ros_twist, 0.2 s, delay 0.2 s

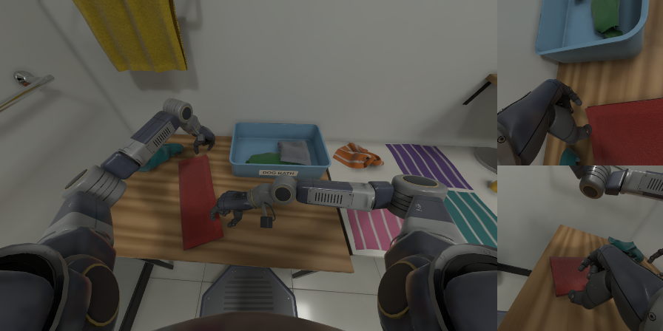R 298 88 73, -27 38 -88, 26 91 31, 26, tips 14 19 124, 15 75 125, 6 43 74, -10 40 66, -22 39 59. L 615 202 75, -8 33 -94, -64 71 30, 26, tips 15 -18 124, 15 -76 125, 6 -43 75, -10 -40 66, -21 -39 60. Base. Head 0 52. Camera 109 0 616, 61 0 -79, 0 -100 0

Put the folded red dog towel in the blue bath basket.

right_twist: {linear: {x: 0.073, y: 0.013, z: 0.044}, angular: {x: -0.16, y: 0.11, z: -0.44}}
right_gripper: {position: 0.034}
right_thumb: {thumb_x: 0.000, thumb_y: -0.012, thumb_z: 0.000}
right_index: {index_x: 0.000, index_y: 0.010, index_z: 0.000}
right_middle: {middle_x: 0.000, middle_y: 0.000, middle_z: 0.000}
right_ring: {ring_x: 0.000, ring_y: 0.000, ring_z: 0.000}
right_little: {little_x: 0.000, little_y: 0.000, little_z: 0.000}
left_twist: {linear: {x: -0.098, y: 0.054, z: 0.045}, angular: {x: -0.36, y: 0.07, z: 0.54}}
left_gripper: {position: 0.035}
left_thumb: {thumb_x: 0.000, thumb_y: 0.012, thumb_z: 0.000}
left_index: {index_x: -0.001, index_y: -0.013, index_z: 0.000}
left_middle: {middle_x: 0.000, middle_y: 0.000, middle_z: 0.000}
left_ring: {ring_x: 0.000, ring_y: 0.000, ring_z: 0.000}
left_little: {little_x: 0.000, little_y: 0.000, little_z: 0.000}
cmd_vel: {linear: {x: 0.000, y: 0.000}, angular: {z: 0.00}}
head: {pan: 0.00, tilt: 0.00}
